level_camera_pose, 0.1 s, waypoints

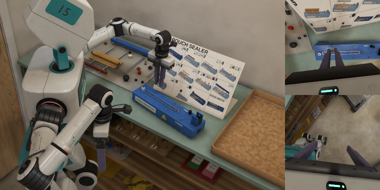R -105 984 881, 0 100 0, 0 0 -100, 128. L 119 1118 1472, -1 100 0, 79 1 -61, 17. Base. Camera 1250, 2 63 77, 100 -3 0
R474746470500600500500500400128 L530780618499600500579501439017 B500500500

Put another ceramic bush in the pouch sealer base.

L534779612500600500580500440010
